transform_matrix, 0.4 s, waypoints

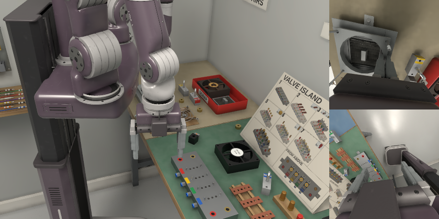R 218 -343 300, 0 0 -100, -100 -6 0, 94. L 239 427 45, 0 0 -100, 94 35 0, 7. Base. Camera 216 -926 799, 2 84 -55, 100 -1 2
right matrix: 0.064 -0.998 0.005 0.218 -0.998 -0.064 -0.002 -0.343 0.003 -0.005 -1.000 0.300; gripper: 0.094
left matrix: -0.347 0.938 0.001 0.239 0.938 0.347 -0.002 0.427 -0.002 0.000 -1.000 0.045; gripper: 0.007
base: 0.000 0.000 0.000

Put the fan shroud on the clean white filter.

right matrix: 0.064 -0.998 0.004 0.217 -0.998 -0.064 -0.003 -0.343 0.003 -0.004 -1.000 0.300
left matrix: -0.348 0.937 0.002 0.238 0.937 0.348 0.000 0.427 -0.001 0.002 -1.000 0.039; gripper: 0.024
